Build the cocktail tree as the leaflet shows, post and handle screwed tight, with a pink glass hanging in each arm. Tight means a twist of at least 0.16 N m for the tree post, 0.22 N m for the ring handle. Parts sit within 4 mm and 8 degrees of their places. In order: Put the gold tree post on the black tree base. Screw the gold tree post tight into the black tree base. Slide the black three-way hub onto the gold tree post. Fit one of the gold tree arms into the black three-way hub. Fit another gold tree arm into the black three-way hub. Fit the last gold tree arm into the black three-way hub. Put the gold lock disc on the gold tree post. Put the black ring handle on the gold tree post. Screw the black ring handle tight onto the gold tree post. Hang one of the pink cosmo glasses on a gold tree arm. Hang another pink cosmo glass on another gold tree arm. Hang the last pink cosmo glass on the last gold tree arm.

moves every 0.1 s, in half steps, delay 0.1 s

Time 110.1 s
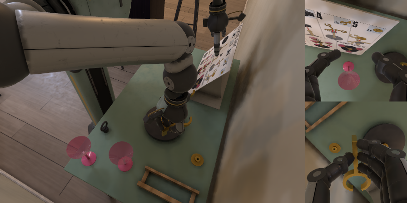C554 R520625319500600500430500571002t500488645i523509646m500508647r477508646e456527290 L576613404526595483471491405050t500535645i523401632m500467646r477398629e557528488

R475478544500434500500e498476512
R477480546500432500500e502480512
R481482546502432500500e504482512
R483484548502434500500e508482514
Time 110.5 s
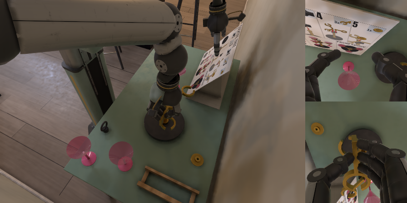C554 R515621329500600500404500528002t500488645i523509646m500508647r477508646e456522292 L576613404526595483471491405050t500535645i523401632m500467646r477398629e557528488

R483488550502434500500e512482516
R483490550502434500500
R485492552502434500500
R487496550500436500500
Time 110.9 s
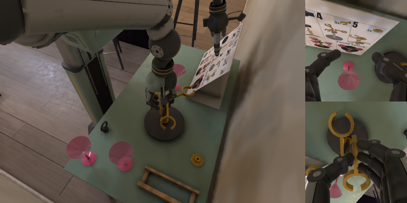C554 R512619340500600501403500477002t500488645i523509646m500508647r477508646e458518296 L576613404526595483471491405050t500535645i523401632m500467646r477398629e558528488

R491500550500434500500
R493504552502434500500e528486526
R495508552502436500500
R497510552502442500500
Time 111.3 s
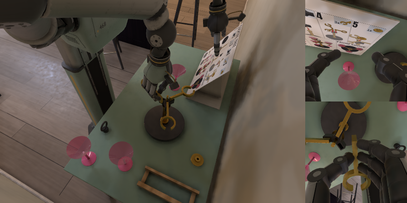C554 R511620349500600500421500439002t500488645i523509646m500508647r477508646e463516300 L576613404526595483471491405050t500535645i523401632m500467646r477398629e557528488

R499516550502452500500
R501522544500464500500
R503522530500476500500
R504516520502486500500
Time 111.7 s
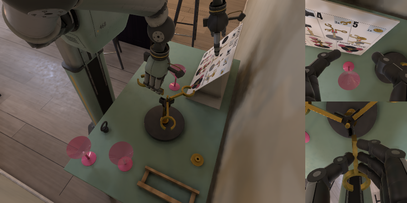C554 R511624360499600500447500415002t500488645i523509646m500508647r477508646e473516307 L576613404526595483471491405050t500535645i523401632m500467646r477398629e557528488

R500508510
hold
R496498500500500498500t500517492i500490496
hold
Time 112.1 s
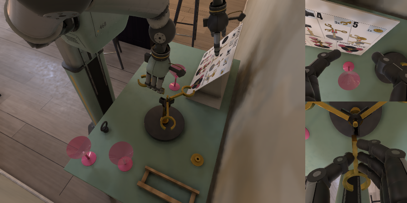C554 R511626361499600501449500414002t500488645i523509646m500508647r477508646e474517307 L576613404526595483471491405050t500535645i523401632m500467646r477398629e557528488

hold
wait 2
R498500498
hold
R498498498
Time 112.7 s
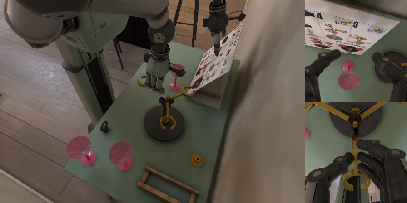C554 R512626361500600501449500414002t500488645i523509646m500508647r477508646e474517307 L576613404526595483471491405050t500535645i523401632m500467646r477398629e557528488

hold
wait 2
R500514496494498506500
R504528494490496510500
R504528496494496508500
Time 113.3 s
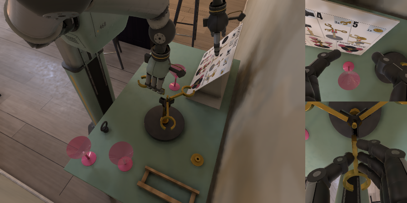C554 R512628360497600498450497413002t500488645i523509646m500508647r477508646e478518310 L576613404526595483471491405050t500535645i523401632m500467646r477398629e557528488

R502520498498498502500
R498510498
hold
hold
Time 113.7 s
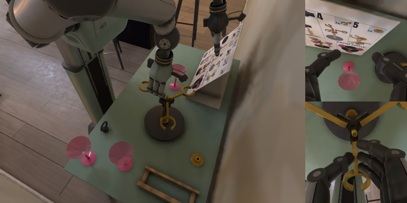C554 R513632360495600496452494413002t500488645i523509646m500508647r477508646e480520311 L576613404526595483471491405050t500535645i523401632m500467646r477398629e557528488

hold
R498500500
hold
R496502502500498500500
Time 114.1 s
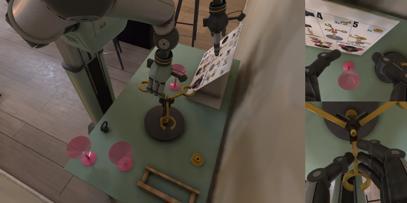C554 R513632360495600496452494413002t500488645i523509646m500508647r477508646e480520311 L576613404526595483471491405050t500535645i523401632m500467646r477398629e557528488

R496504502
R496504500
R498504500
R498504500
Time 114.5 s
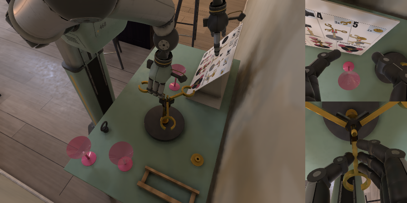C554 R513633360495600496452494412002t500488645i523509646m500508647r477508646e481521311 L576613404526595483471491405050t500535645i523401632m500467646r477398629e557528488

R496506500
R496506500
R496506498500496500500
R496508498500492500500e504500504
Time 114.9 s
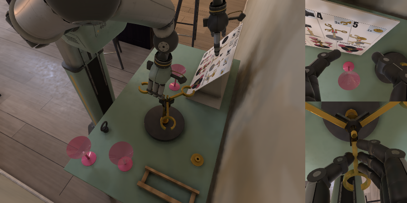C554 R513635360495600496453494412002t500488645i523509646m500508647r477508646e481522311 L576613404526595483471491405050t500535645i523401632m500467646r477398629e557528488

R496510498500490500500
R496510496500490500500
R494508496500490500500
R496506496500492498500
